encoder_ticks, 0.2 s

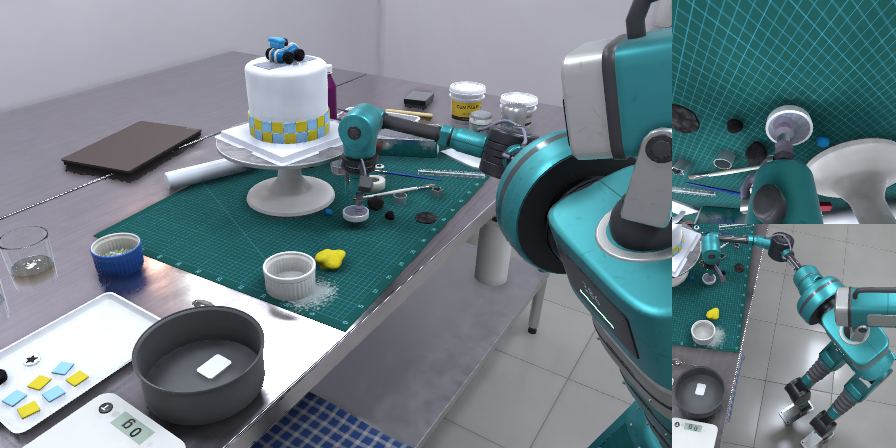R joints -26 70 64 80 -104 98 -128, 261 -586 32, 0 0 -100, 99 17 0, 0. Torso joints 401. Camera 460 470 597, -12 -87 -48, -99 15 -2
1753,2839,2776,2963,859,3166,593,0,401

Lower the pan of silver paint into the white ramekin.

1759,2865,2835,2980,862,3239,616,0,401
